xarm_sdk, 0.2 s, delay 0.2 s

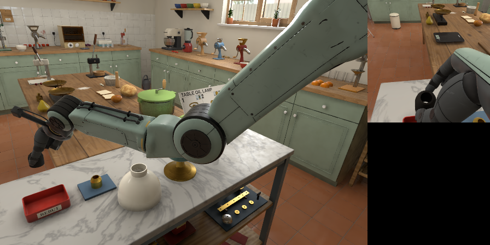R 723 438 209, 19 51 -84, 94 -35 0, 21, tips 19 28 149, 20 82 150, 8 54 76, -13 51 67. Camera -26 415 614, 74 -53 -41, -56 -82 4
arm.set_servo_cartesian([723.3, 437.8, 209.2, 180.0, -33.0, 69.4])
arm.set_gripper_position(152)
arm.move_thumb(19.3, 28.3, 148.7)
arm.move_index(19.9, 81.9, 150.5)
arm.move_middle(8.3, 54.1, 75.7)
arm.move_ring(-13.4, 51.4, 66.9)

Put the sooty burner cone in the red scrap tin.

arm.set_servo_cartesian([723.2, 438.1, 176.9, 179.9, -33.0, 69.4])
arm.set_gripper_position(37)
arm.move_thumb(20.8, 43.0, 145.6)
arm.move_index(22.2, 65.3, 146.3)
arm.move_middle(8.3, 53.7, 76.0)
arm.move_ring(-13.4, 50.5, 67.5)
